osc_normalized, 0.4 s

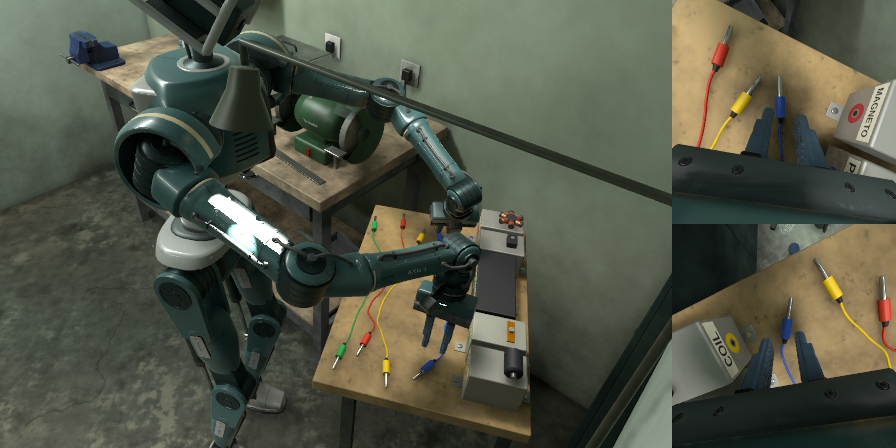R 561 -196 74, -5 -25 -97, -98 21 -1, 26. L 553 199 60, -10 49 -86, 98 20 0, 26. Base. Camera 510 -882 897, -18 76 -62, 97 25 3

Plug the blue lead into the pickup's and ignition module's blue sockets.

[0.026, -0.014, -0.154, 0.071, -0.018, -0.310, 0.52, 0.004, 0.003, -0.067, -0.005, 0.002, 0.124, 0.53, 0.000, 0.000, 0.000]
